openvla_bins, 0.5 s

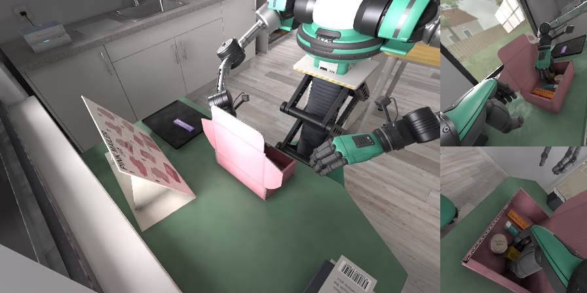R 76 34 825, -3 67 74, 66 57 -49, 23, tips 14 27 124, 21 65 125, 4 65 125, -12 64 122, -27 62 109. L 280 45 613, -30 60 75, 95 12 28, 40, tips 15 -19 124, 21 -74 126, 4 -74 125, -13 -75 121, -28 -76 109. Base. Camera 643, -9 -70 -71

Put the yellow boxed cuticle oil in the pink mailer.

128 129 130 128 128 128 22 129 121 130 128 132 128 128 130 128 128 130 128 128 128 128 128 128 128 128 128 128 106 128 128 128 128 128 128 128 128 128 128 128 128 128 128 128 128 128 128
